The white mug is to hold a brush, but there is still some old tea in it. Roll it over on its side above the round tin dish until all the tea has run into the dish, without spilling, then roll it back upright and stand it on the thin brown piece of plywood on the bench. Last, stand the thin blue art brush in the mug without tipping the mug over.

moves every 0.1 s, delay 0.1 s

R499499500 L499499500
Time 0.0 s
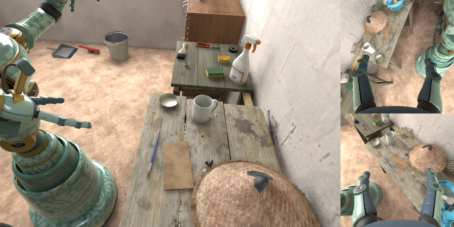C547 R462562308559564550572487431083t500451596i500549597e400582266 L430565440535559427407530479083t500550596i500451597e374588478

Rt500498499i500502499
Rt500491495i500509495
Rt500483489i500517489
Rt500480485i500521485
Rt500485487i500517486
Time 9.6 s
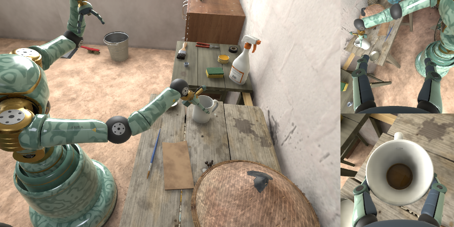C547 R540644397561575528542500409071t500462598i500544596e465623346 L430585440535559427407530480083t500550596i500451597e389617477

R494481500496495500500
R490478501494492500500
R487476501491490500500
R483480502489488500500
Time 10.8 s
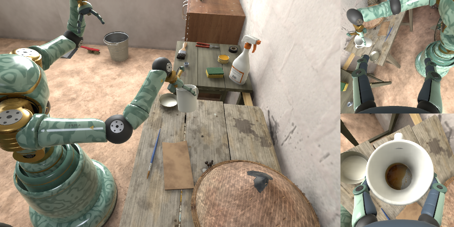C547 R520633403553582520577463449071t500462598i500543596e466618342 L429585440535559427407530480083t500550596i500451597e389617477

R486501506488487495500t500540492i500432457
R488501506489488495500
R489502505490489495500
R491502505490489494500
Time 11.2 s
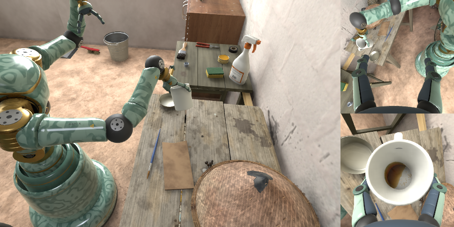C547 R514634406556581516581450471071t500462598i500543596e466618343 L429585440535559427407530480083t500550596i500451597e389617477

R494502504490489494500
R497502503491490494500
R500503503492491494500
R501503502493492494500
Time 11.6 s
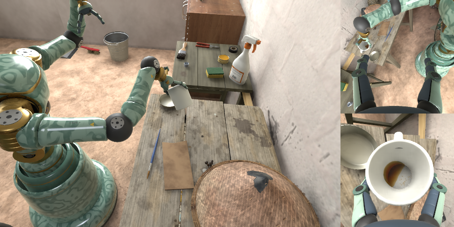C547 R513636408561578514579440492071t500462598i500543596e466618344 L429585440535559427407530480083t500550596i500451597e389617477

R501503502494493495500t500539492i500432456
R501501501496495496500
R500500500497497497500
hold
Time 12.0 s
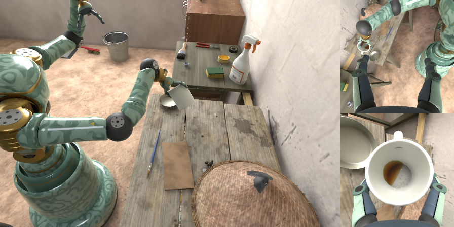C547 R514637409565575513576435502071t500461598i500543596e466618344 L429585440535559427407530480083t500550596i500451597e389617477

hold
hold
R499499499500499499500
R499501500498498497500
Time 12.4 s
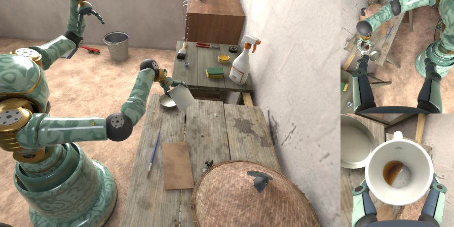C547 R514637409565575514575434503071t500461598i500543596e466618344 L429585440535559427407530480083t500550596i500451597e389617477

R499503500496497495500
R499505501495495494500
R499506501495494493500
R499507501494494493500
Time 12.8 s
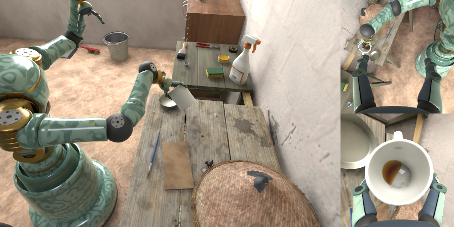C547 R514640410570570513569429513071t500461598i500543596e466619344 L429585440535559427407530480083t500550596i500451597e389617477

R500507501493494493500
R500507501494493493500
R499506501495494493500e500500500
R499504501495496494500
